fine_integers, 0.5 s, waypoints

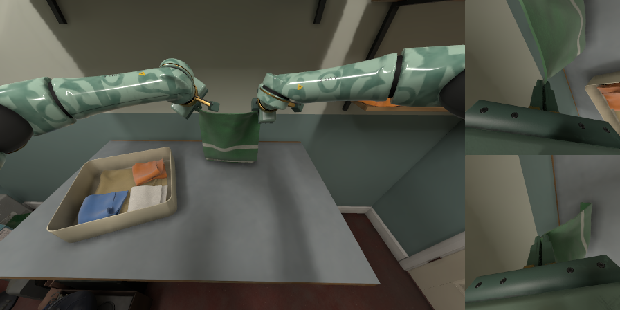R 696 -104 313, 80 0 -60, -60 -3 -80, 3. L 690 126 331, 79 -2 -61, -48 60 -64, 3. Base. Head 0 40. Camera 153 0 559, 77 0 -64, 0 -100 0
69573,-10421,31314,-16981,16459,-8516,280,68997,12592,33142,-10131,20448,-5164,255,0,0,0,10,6983

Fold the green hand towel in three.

63245,-10463,25625,-17879,17408,-7494,26,62286,12568,27210,-9648,22061,-4036,102,-1,-4,0,9,6981
